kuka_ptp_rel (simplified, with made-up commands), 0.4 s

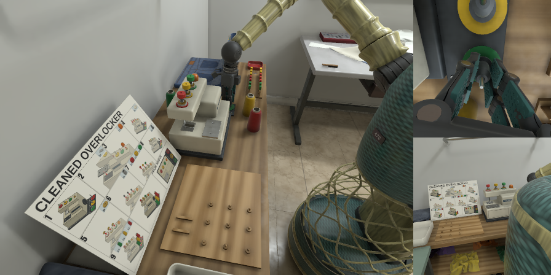R joints 140 45 24 110 -63 -58 61, 690 -352 43, -1 0 -100, -41 -91 0, 19. Torso joints 470. Base. Camera 750 582 617, 4 -75 -66, -100 -5 0

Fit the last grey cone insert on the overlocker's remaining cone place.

PTP_REL {A1 -0.18, A2 -0.10, A3 -0.06, A4 0.00, A5 -0.07, A6 0.23, A7 0.08}
GRIP(17.0)
